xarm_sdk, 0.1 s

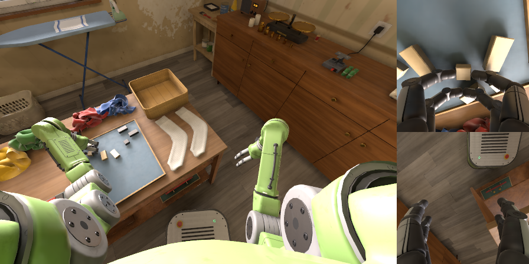R 359 -284 71, 0 0 -100, 0 100 0, 126, tips 18 -74 147, 18 74 147, -18 74 147, -18 -74 147. L 500 541 20, 14 0 -99, 0 100 0, 24, tips 18 21 131, 18 -19 131, -18 -7 131, -18 8 131. Base. Camera 103 -4 742, 55 -4 -84, -8 -100 0
right.set_servo_cartesian([359.4, -284.4, 71.3, -179.9, -0.1, -180.0])
right.set_gripper_position(850)
right.move_thumb(18.4, -73.8, 146.7)
right.move_index(18.4, 73.6, 146.7)
right.move_middle(-18.4, 73.7, 146.7)
right.move_ring(-18.4, -73.7, 146.7)
left.set_servo_cartesian([499.8, 541.3, 19.6, -179.8, 7.9, 180.0])
left.set_gripper_position(164)
left.move_thumb(18.4, 21.2, 130.7)
left.move_index(18.4, -19.2, 131.0)
left.move_middle(-18.4, -7.0, 131.0)
left.move_ring(-18.4, 7.6, 130.7)
base.move(0.0, 0.0, 0.0)

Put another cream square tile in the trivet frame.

right.set_servo_cartesian([359.5, -284.5, 71.1, -179.9, 0.0, -180.0])
left.set_servo_cartesian([499.8, 541.3, 19.5, -179.8, 7.9, 180.0])
left.set_gripper_position(117)
left.move_thumb(18.4, 15.2, 129.7)
left.move_index(18.4, -14.2, 129.0)
left.move_middle(-18.4, -4.0, 129.0)
left.move_ring(-18.4, 4.6, 128.7)
base.move(-0.1, 0.0, 0.0)
